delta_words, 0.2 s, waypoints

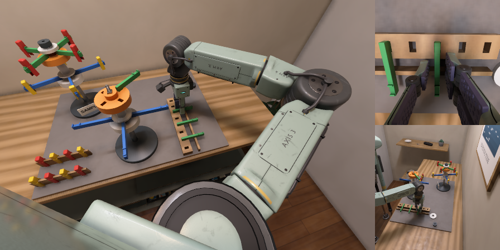R -28 486 449, 0 100 0, -29 0 96, 24. Base. Camera 537, 0 81 59, 100 0 0

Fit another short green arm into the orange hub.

R right 0 ccw 1 close 24 B500500500
